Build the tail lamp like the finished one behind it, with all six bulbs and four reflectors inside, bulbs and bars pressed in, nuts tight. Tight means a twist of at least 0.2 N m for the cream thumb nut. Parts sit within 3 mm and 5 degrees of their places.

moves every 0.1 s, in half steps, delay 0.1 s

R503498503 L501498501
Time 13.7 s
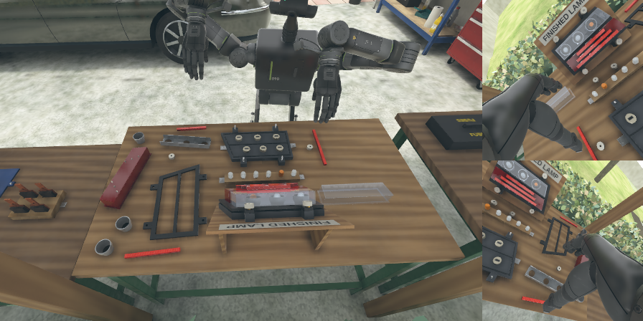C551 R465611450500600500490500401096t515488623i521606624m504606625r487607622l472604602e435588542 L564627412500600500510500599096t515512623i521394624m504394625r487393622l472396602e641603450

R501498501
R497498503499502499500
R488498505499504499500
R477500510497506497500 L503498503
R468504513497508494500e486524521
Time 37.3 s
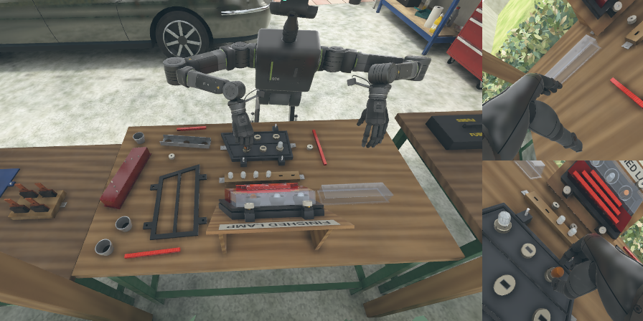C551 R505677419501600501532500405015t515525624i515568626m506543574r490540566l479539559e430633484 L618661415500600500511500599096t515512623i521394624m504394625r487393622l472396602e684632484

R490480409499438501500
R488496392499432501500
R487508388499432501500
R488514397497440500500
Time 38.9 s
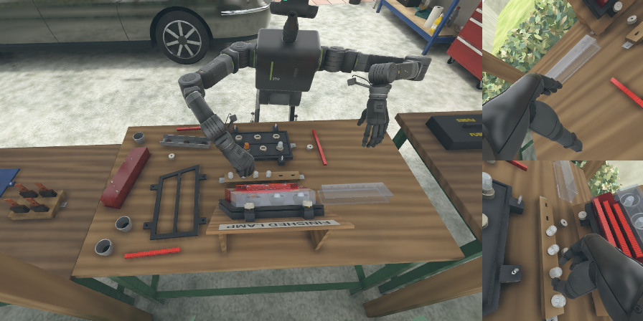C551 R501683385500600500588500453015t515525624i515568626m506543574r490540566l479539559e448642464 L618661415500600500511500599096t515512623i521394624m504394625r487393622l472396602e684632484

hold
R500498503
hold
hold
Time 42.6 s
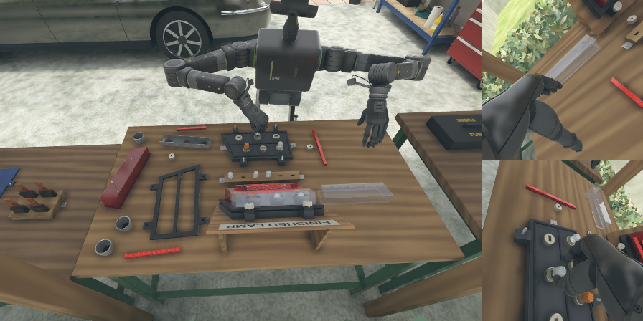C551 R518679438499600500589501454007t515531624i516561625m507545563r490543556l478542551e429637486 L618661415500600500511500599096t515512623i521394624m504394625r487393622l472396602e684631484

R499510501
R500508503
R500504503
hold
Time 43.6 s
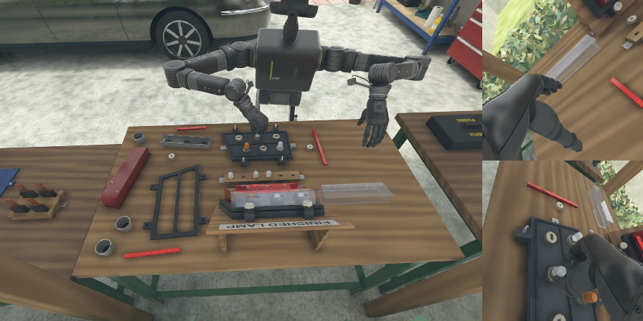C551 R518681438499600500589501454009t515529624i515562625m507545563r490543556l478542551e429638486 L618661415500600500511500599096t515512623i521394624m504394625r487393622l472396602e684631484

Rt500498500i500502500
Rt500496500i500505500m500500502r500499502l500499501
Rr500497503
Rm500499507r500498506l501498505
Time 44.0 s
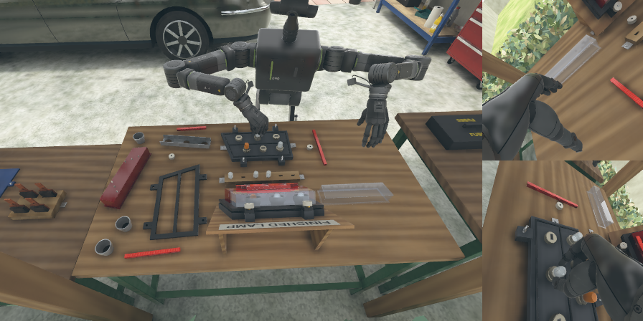C551 R518681438499600500589501454015t515526624i515567625m507545564r490541557l478541551e429638486 L618661415500600500511500599096t515512623i521394624m504394625r487393622l472396602e684631484

Rm499498508r500499504l501499503
Rm499499507r500500503l501499506
Rm500500505r500500502
Rm500500502r500500502l500499504
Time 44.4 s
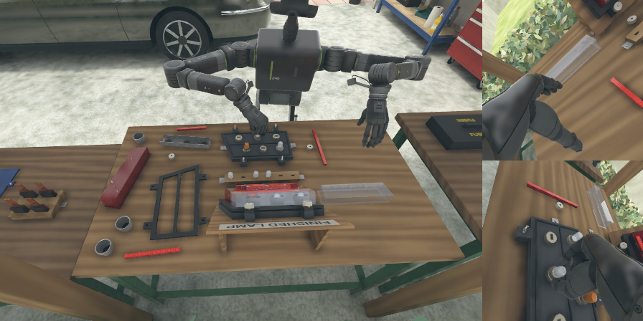C551 R518681438499600500589501454015t515525624i515568625m506543572r490540562l479540557e429638486 L618661415500600500511500599096t515512623i521394624m504394625r487393622l472396602e684631484

Rm500501502r500500502l500500502
Rr500500502l500500501
Rr500500502
R499488501r500500502
R499466501
R502454482
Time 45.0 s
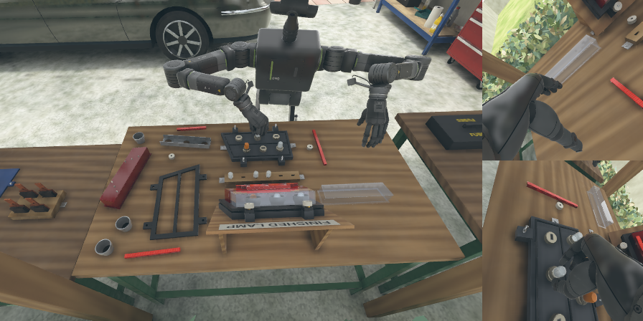C551 R518680438499600500589501454016t515525624i515568625m506544574r490540566l478539559e429637486 L618661415500600500511500599096t515512623i521394624m504394625r487393622l472396602e684631484

R510458448
R516474410e539486445
R518490386e551492434
R519500375e560500432
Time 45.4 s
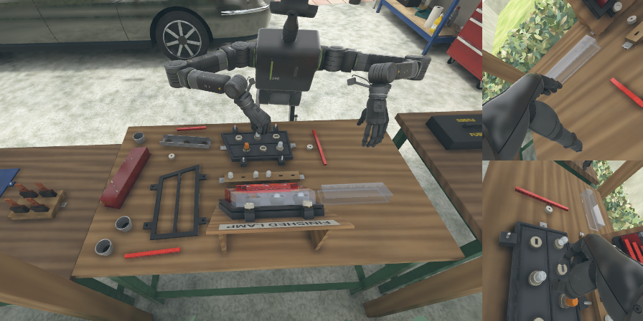C551 R520673425499600500589501454016t515525624i515568625m506544574r490540566l478539559e436634476 L618661415500600500511500599096t515512623i521394624m504394625r487393622l472396602e684632484

R520504374499502499500e568508432
R519506378e571510435
R517512385e575512440
R515518397e572514448
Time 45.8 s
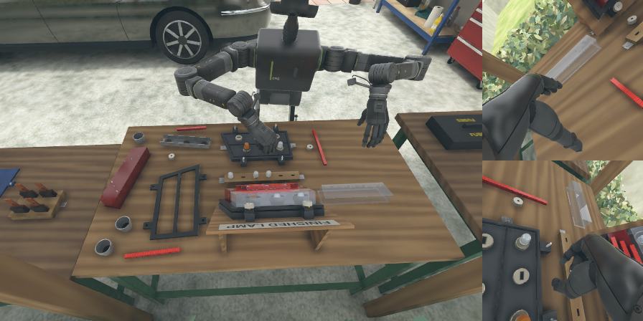C551 R524675400499600500588501453016t515525624i515568625m506544574r490540566l478539559e450636463 L618661415500600500511500599096t515512623i521394624m504394625r487393622l472396602e684632484

R512516421499500499500e561510460
R507516451
R501506477
R499500496
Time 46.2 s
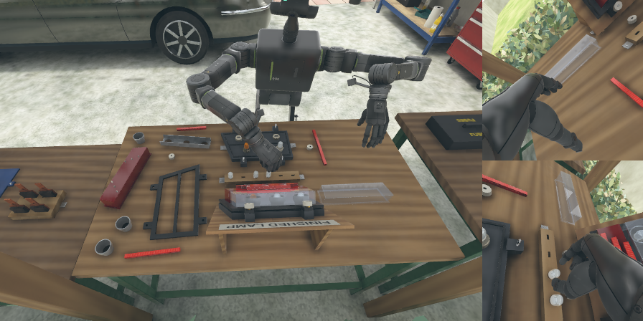C551 R526678385500600501588500453016t515525624i515568625m506544574r490540566l478539559e459638457 L618661415500600500511500599096t515512623i521394624m504394625r487393622l472396602e684632484

hold
hold
R497514503
R498528504
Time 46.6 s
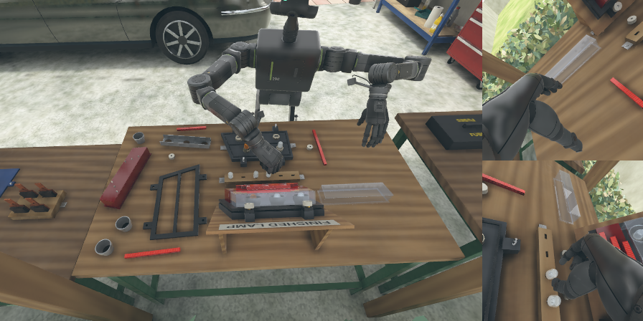C551 R526678385500600500588500453016t515525624i515568625m506544574r490540566l478539559e459638457 L618661415500600500511500599096t515512623i521394624m504394625r487393622l472396602e684632484

R497536506
R498528504
R499516501
R499504501
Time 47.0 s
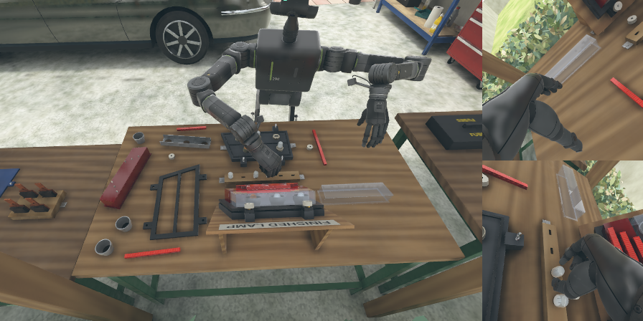C551 R526685386500600500588500453016t515525624i515568625m506544574r490540566l478539559e458641457 L618661415500600500511500599096t515512623i521394624m504394625r487393622l472396602e684632484

hold
hold
Rt500503500i499497500
Rt500508500i500492500
Rt501502500i500498500
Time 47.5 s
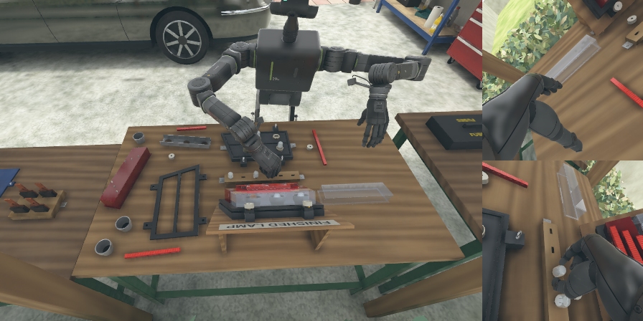C551 R526685386500600500588500453012t515528624i515565626m506544574r490540566l478539559e458641457 L618661415500600500511500599096t515512623i521394624m504394625r487393622l472396602e684632484

Rt501507498i501493498m500500499r500500499l501500499
Rt500501500i500498500m500499500r499500500l501500500
Rt501506499i501492499m500500499r500500499
Rt501511498i502488497m500500497r500500497l500500498
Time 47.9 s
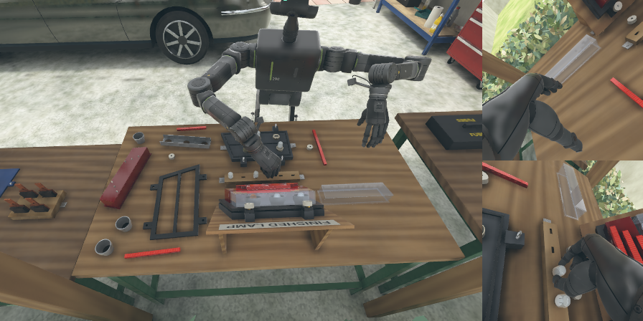C551 R526685386500600500588500453008t515530624i515562626m506543574r490540566l479539559e458641457 L618661415500600500511500599096t515512623i521394624m504394625r487393622l472396602e684632484

Rt501514496i502486495m500500497
Rm500500497r500500497
R500492503t501515495i502486495m500500497r500500497l501500498
R500484506m500500497l501501498
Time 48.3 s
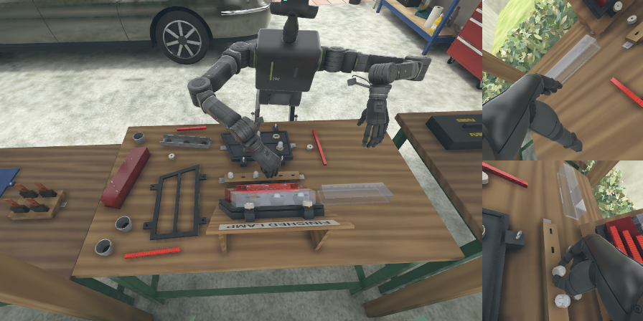C551 R526685386500600500588500453006t515531624i515561625m506544570r490540562l479540556e458641457 L618661415500600500511500599096t515512623i521394624m504394625r487393622l472396602e684632484

R501470516t501514496m500500497r500500497l501501498
R501460531m500500497r500500497l500500498
R505456565e462472524
R508458595m500500497r500501497l500500498
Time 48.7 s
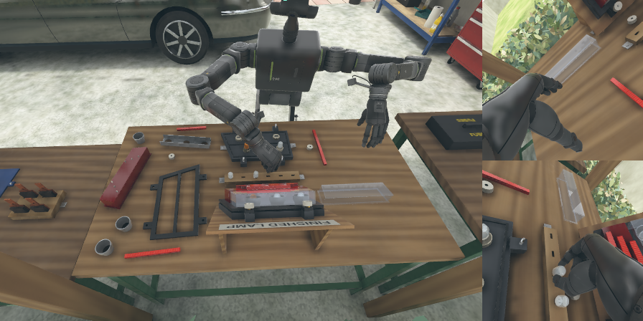C551 R527678391500600500588500453006t515531624i516561625m506544567r490540559l479540554e454638460 L618661415500600500511500599096t515512623i521394624m504394625r487393622l472396602e684632484

R514460617
R521462624500500500500m500500497l500501498
R527468627e459474535
R529476627m500501498r499501499l500501499e467474530
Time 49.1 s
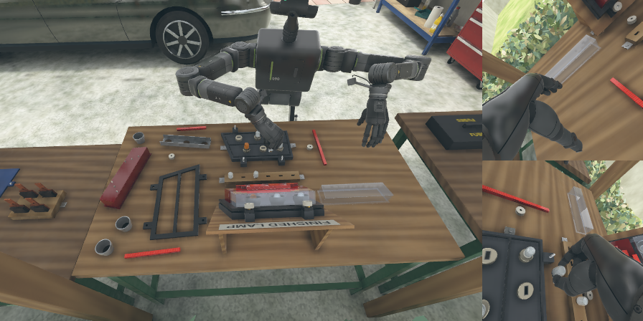C551 R531671415500600499588500453006t515531624i516561625m507544564r490541557l478541552e445633467 L618661415500600500511500599096t515512623i521394624m504394625r487393622l472396602e684632484

R532490622e481480520
R534508609e491490511
R529530579r500502499
R519542545
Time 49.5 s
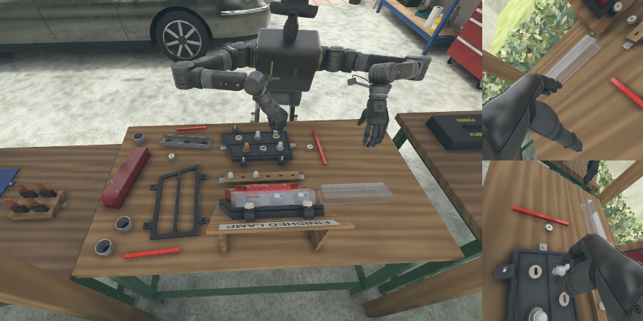C551 R538673436500600499588500453007t515531624i516561625m507545563r490542556l478541551e442630470 L618661415500600500511500599096t515512623i521394624m504394625r487393622l472396602e684631484

R509532519
R501514507
hold
hold
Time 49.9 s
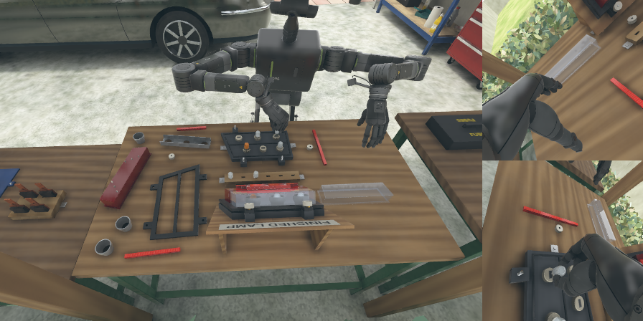C551 R539677438500600500588500453007t515531624i516561625m507545563r490543555l478541551e442632470 L618661415500600500511500599096t515512623i521394624m504394625r487393622l472396602e684631484

hold
R499502501501500499500
R499506501503500500500
R500508503503500500500
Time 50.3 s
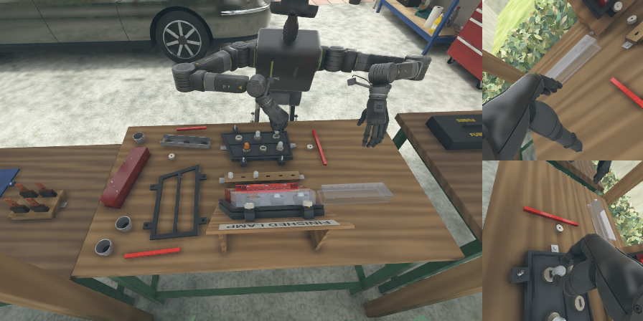C551 R539678438500600501588500453007t515531624i516561625m507545563r490543555l478541551e442633470 L618661415500600500511500599096t515512623i521394624m504394625r487393622l472396602e684631484

R500508503
R500508503
R499508501
R499508501
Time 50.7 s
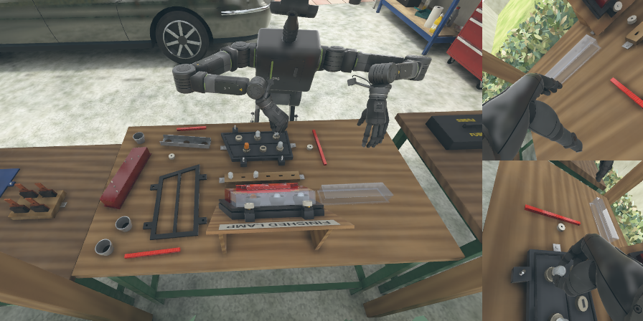C551 R539680438500600501588501453007t515531624i516561625m507545563r490543555l478541551e442634470 L618661415500600500511500599096t515512623i521394624m504394625r487393622l472396602e684631484

R499508501
hold
hold
hold
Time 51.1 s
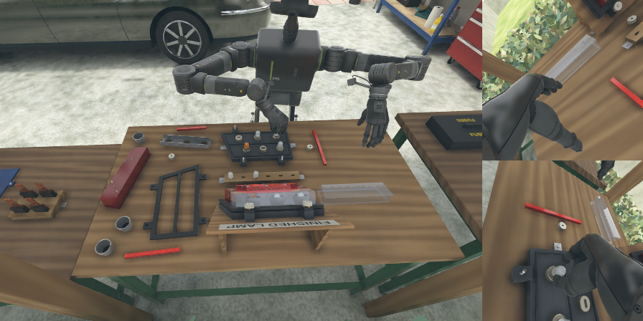C551 R539681438500600501588501453007t515531624i516561625m507545563r490543555l478541551e442635470 L618661415500600500511500599096t515512623i521394624m504394625r487393622l472396602e684631484

Rt502511497i502489497
Rt501504499i501496499
Rt500499500i500501500
Rt500498500
Rt500498500i500502500
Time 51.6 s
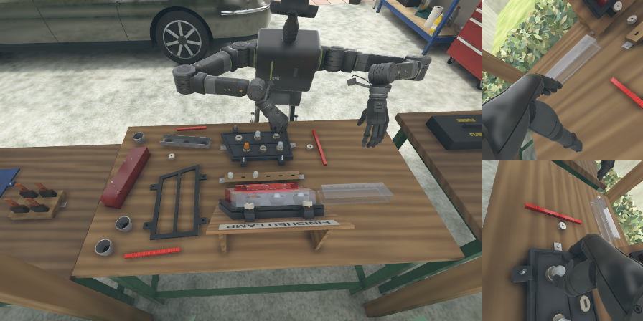C551 R539681438500600501588501453009t515530624i516562626m507545563r490543555l478541551e442635470 L618661415500600500511500599096t515512623i521394624m504394625r487393622l472396602e684631484

Rt500498500i500502500
Rt500496500i500505500m500500502r500499501l500499501
Rt500497500i499504500r500499502l500499504
Rm500498507r500499505l500499503
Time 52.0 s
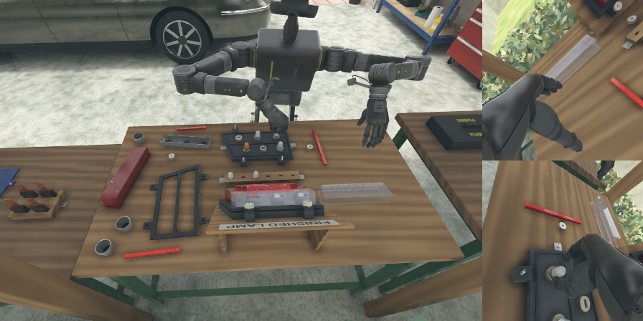C551 R539681438500600501588501453014t515527624i516566625m507545563r490543556l478541552e442635470 L618661415500600500511500599096t515512623i521394624m504394625r487393622l472396602e684631484

Rm500498508r500499504l501499506
Ri500501500m500498505r500498506
Rm500499503r500500504l501499504
Rm500500502r500501503l500500502
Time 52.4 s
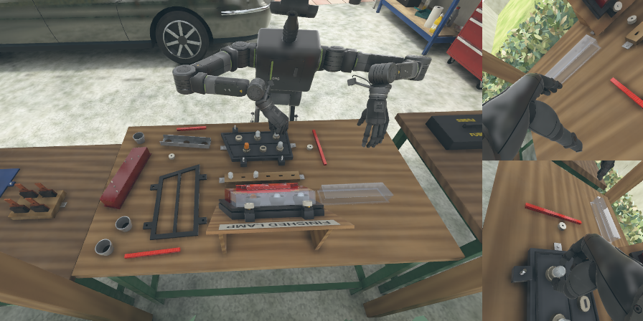C551 R539681438500600501588501453015t515526624i515568626m507543571r490541562l479540558e442635470 L618661415500600500511500599096t515512623i521394624m504394625r487393622l472396602e684631484

Rr500500502
Rm500501502l500500501
hold
R499488501r500499501
R499470501m499501501
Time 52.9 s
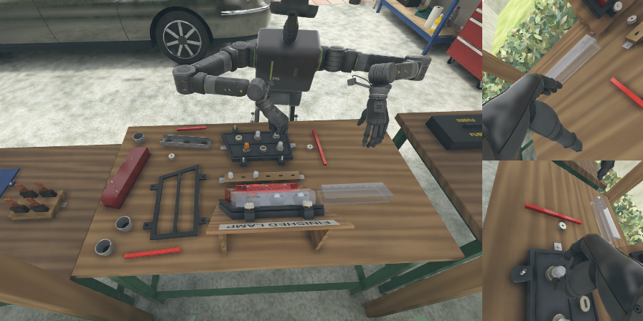C551 R539681438500600501588501453015t515526624i515569626m507543573r490540565l478539560e442634470 L618661415500600500511500599096t515512623i521394624m504394625r487393622l472396602e684631484

R491458487r500500501
R478458458
R464470428
R455480406e503498497
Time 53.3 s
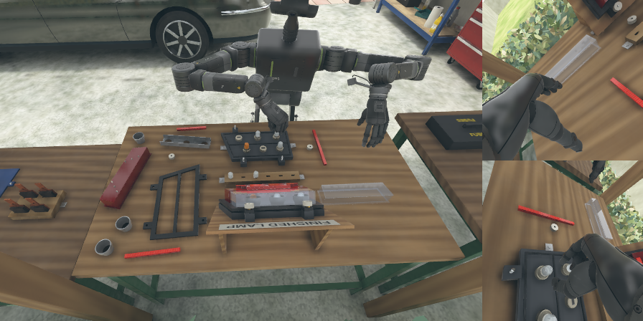C551 R536673431500600501588501453016t515526624i515569626m506544574r490540566l478539560e442632470 L618661415500600500511500599096t515512623i521394624m504394625r487393622l472396602e684631484

R448490396e507502493
R447494391497500500500
R447498394
R447502394
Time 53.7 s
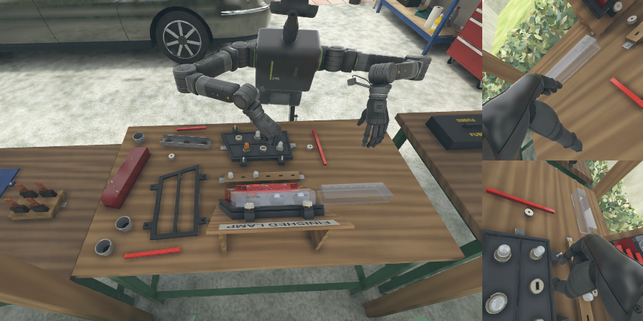C551 R525672409500600501588501453016t515526624i515569626m506544574r490540566l478539560e444634468 L618661415500600500511500599096t515512623i521394624m504394625r487393622l472396602e684631484

R450506394
R452514400e538510468
R460518420
R469524442
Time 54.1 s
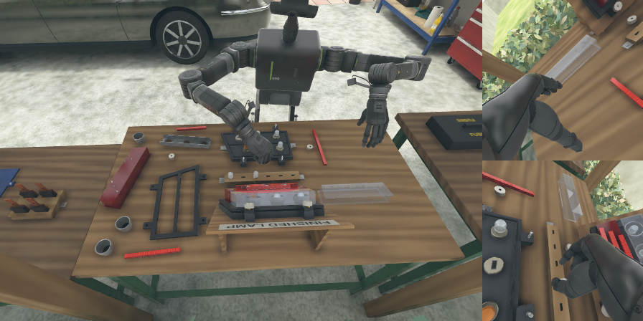C551 R516675390500600501589501453016t515526624i515569626m506544574r490540566l478539560e451636462 L618662415500600500511500599096t515512623i521394624m504394625r487393622l472396602e684632484

R482520465497500500500
R492512485
hold
R497498503
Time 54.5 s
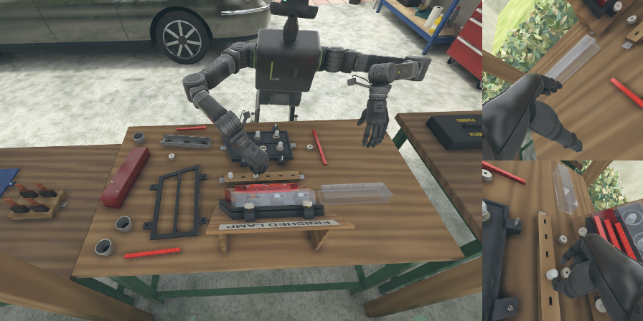C551 R514678385500600500589500454016t515526624i515569626m506544574r490540566l478539560e453638460 L618661415500600500511500599096t515512623i521394624m504394625r487393622l472396602e684632484

R497498503
hold
hold
R500512503
R500526503
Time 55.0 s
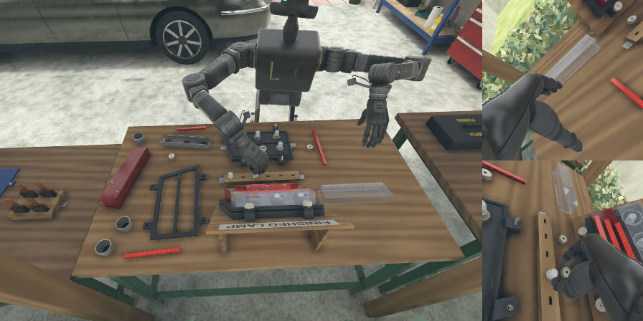C551 R514679385500600500589500454016t515526624i515569626m506544574r490540566l478539560e453639460 L618661415500600500511500599096t515512623i521394624m504394625r487393622l472396602e684632484

R498536504
R497530503
R497516503
hold
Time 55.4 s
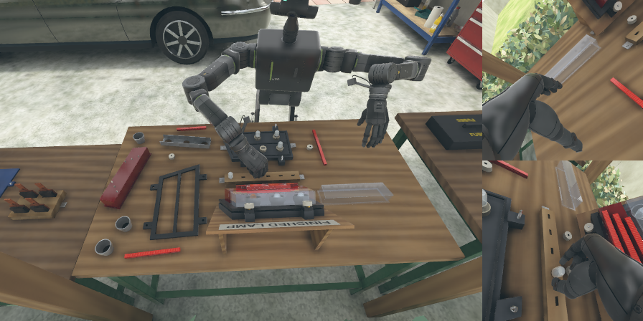C551 R514685385500600500589500453016t515526624i515569626m506544574r490540566l478539560e453642461 L618661415500600500511500599096t515512623i521394624m504394625r487393622l472396602e684632484

R500498503
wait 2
Rt500505500i500494500
Rt500510500i500489500
Rt500504499i500495499
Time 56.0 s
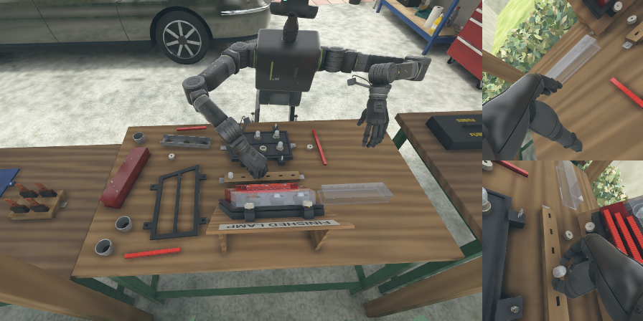C551 R514685385500600500589500453012t515528624i515566626m506544574r490540566l478539560e453642461 L618661415500600500511500599096t515512623i521394624m504394625r487393622l472396602e684632484

Rt500501500i500498500
Rt501504499i501494498
Rt501510497i502489497m500500497r500500497l501500497
Rt501515496i502485495
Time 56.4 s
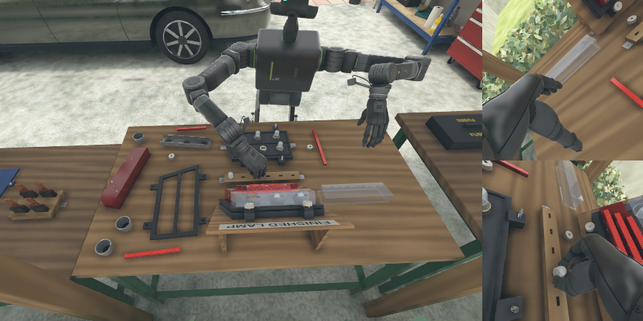C551 R514685385500600500589500453008t515530624i516562625m506544574r490540566l478539560e453642461 L618661415500600500511500599096t515512623i521394624m504394625r487393622l472396602e684632484

Rm500500497r500500497
R499494501m500500497r500500497l501500497
R499488501m500500497r500500497
R500476506t502514496m500500497r500500497
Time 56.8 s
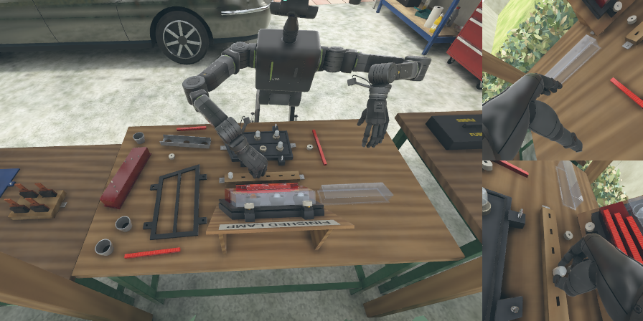C551 R514685385500600500589500453006t515531624i515561625m506544570r490540562l479539556e453642461 L618661415500600500511500599096t515512623i521394624m504394625r487393622l472396602e684632484

R501464510m500500497r500500497l500500498
R506460530e484476512
R513468559m500500497r500501497l500500498e468476524
R520480587
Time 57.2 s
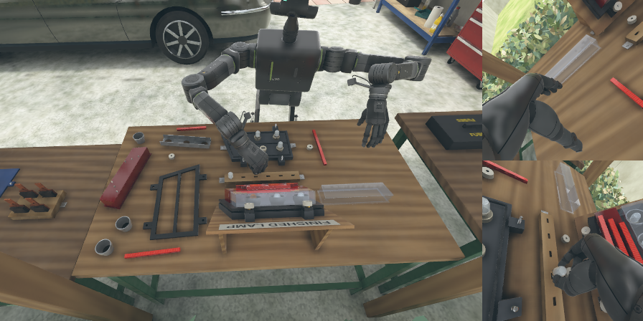C551 R515678389500600500588500453006t515531624i515561625m506544567r491540559l479539553e449638463 L618661415500600500511500599096t515512623i521394624m504394625r487393622l472396602e684632484

R523488603m500500497l500501498
R525492607
R525496602m500501498r499501499
R521498586e472490528
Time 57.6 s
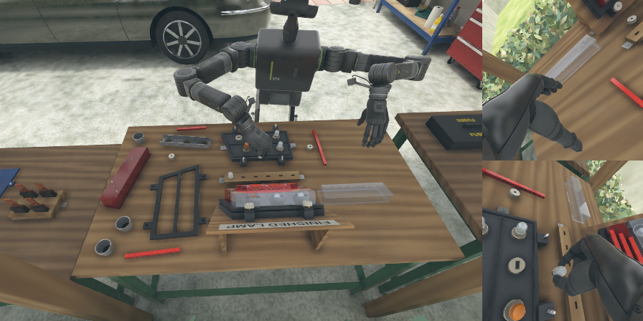C551 R520676408500600499588500453006t515531624i515561625m506545564r491541557l479540551e440637471 L618661415500600500511500599096t515512623i521394624m504394625r487393622l472396602e684632484

R517500569r499502499l500501500
R511498547
hold
hold
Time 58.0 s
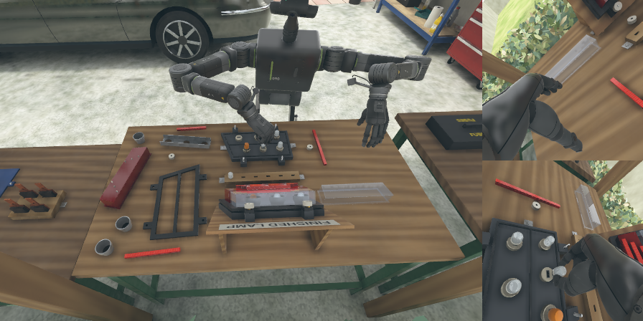C551 R523677420500600500588500453007t515531624i515561625m506546563r490543556l478541551e437635474 L618661415500600500511500599096t515512623i521394624m504394625r487393622l472396602e684632484

R499498501
hold
R500500503
R500504503
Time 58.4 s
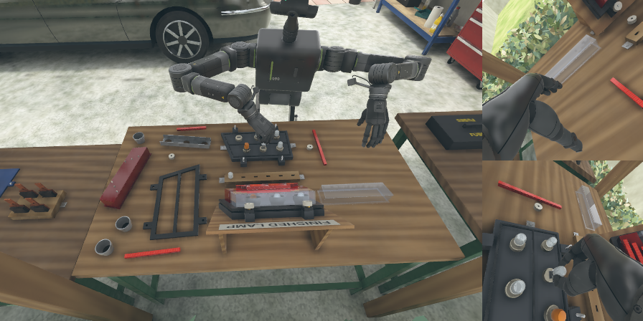C551 R523677420500600500588500453007t515531624i515561625m506546563r490543556l478541551e437635474 L618661415500600500511500599096t515512623i521394624m504394625r487393622l472396602e684632484

R500510503
R498512504
R497510503
R499508501
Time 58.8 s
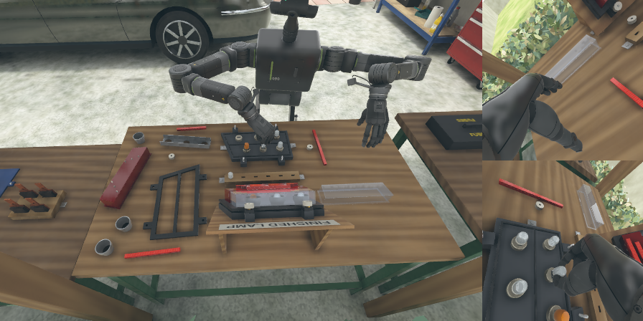C551 R523679421500600500588500453007t515531624i515561625m506546563r490543556l478541551e437637474 L618661415500600500511500599096t515512623i521394624m504394625r487393622l472396602e684632484

R499508501
R500510503
R500508503
R500504503
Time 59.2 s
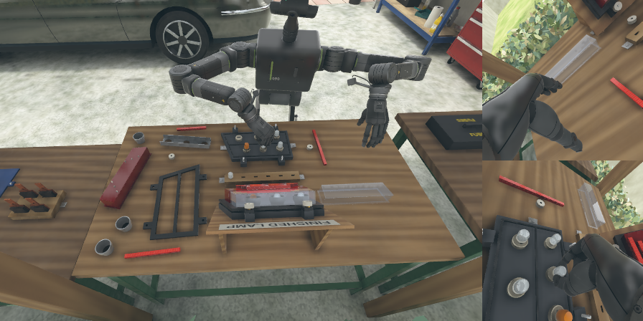C551 R523681421500600500588500453007t515531624i515561625m506546563r490543556l478541551e437638474 L618661415500600500511500599096t515512623i521394624m504394625r487393622l472396602e684632484

R499500501
hold
hold
Rt501507498i501493498
